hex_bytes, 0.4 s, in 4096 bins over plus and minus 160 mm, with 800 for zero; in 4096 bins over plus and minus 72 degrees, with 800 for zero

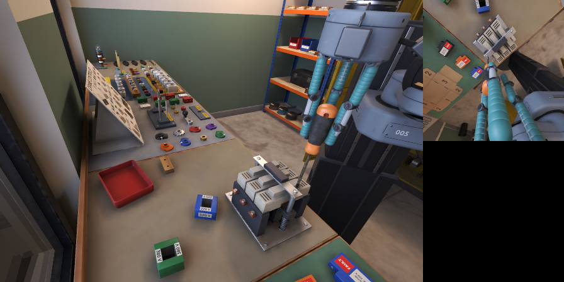R 219 191 351, -1 100 3, -42 -3 91, 37. Base. Camera 1345, 2 54 84, 100 -4 0

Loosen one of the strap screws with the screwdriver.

81576A7FF8077E6DB2D79800800800
